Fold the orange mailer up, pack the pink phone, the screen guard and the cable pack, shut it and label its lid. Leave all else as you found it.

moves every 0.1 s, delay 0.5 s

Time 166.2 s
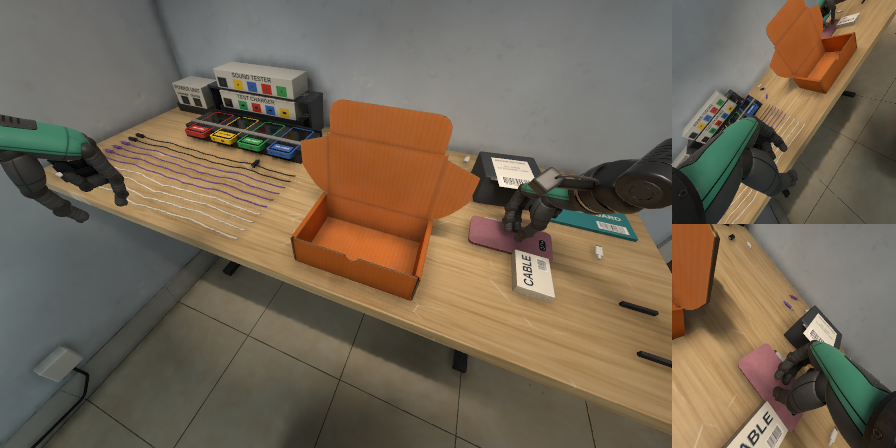C545 R584586337500600500503500600013t515533624i524561625m506561625r490541566l478539559e626544238 L418558320500600500425500433018t515476624i515429626m506457574r490459566l478461560e381563244 E500531

R499496501504509499500
R498496501504509499500
R498497501504509499500
R500499501503507499500
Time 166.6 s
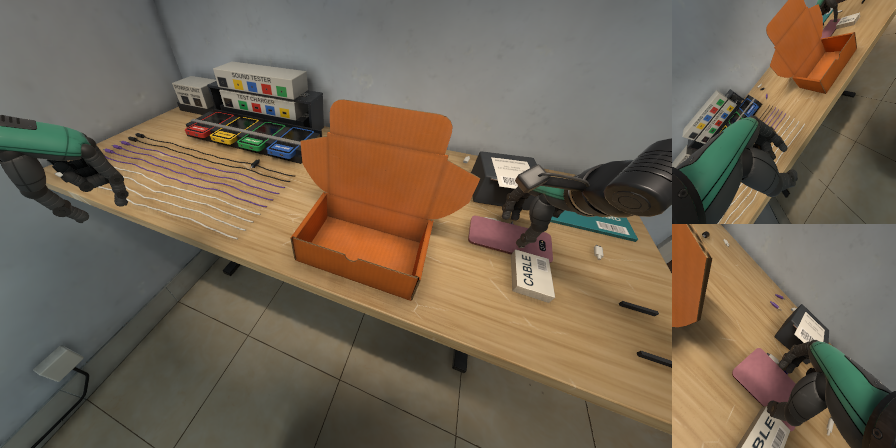C545 R584584338502600506517494598058t515511625i524583625m506584625r490541566l478539559e626544239 L418558320500600500425500433018t515476624i515429626m506457574r490459566l478461560e381563244 E500531

R500501500
R500502500
R500502500500500500500
hold
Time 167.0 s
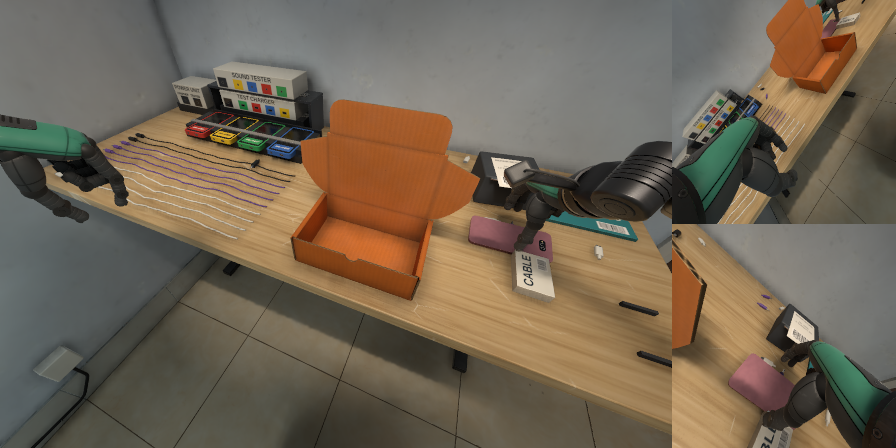C545 R583583338504599511530488595081t515498624i524594625m507594625r490541566l478539559e625546240 L418558320500600500425500433018t515476624i515429626m506457574r490459566l478461560e382563244 E500531

hold
hold
R501508501500501500500
R501516502500502500500
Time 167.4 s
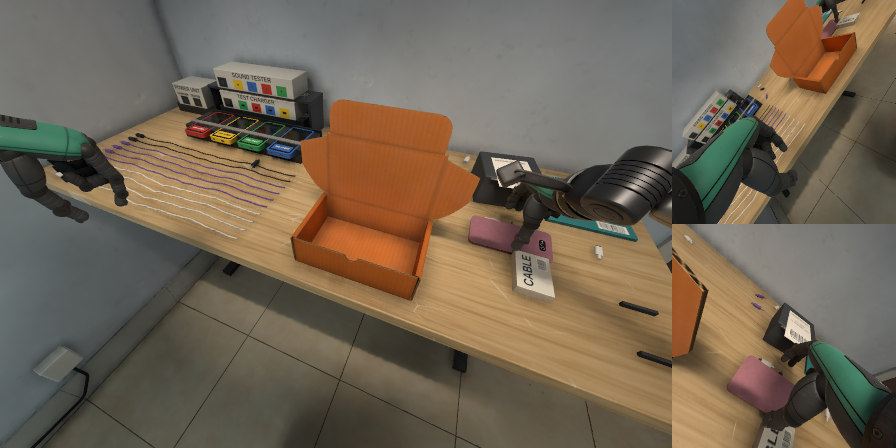C545 R583583338505599513534486593081t515498624i524594625m507594625r490541566l478539559e624548241 L418558320500600500425500433018t515476624i515429626m506457574r490459566l478461560e381563244 E500531

R501518502500502500500
R501513502
R500510501
R500508500
R500505500
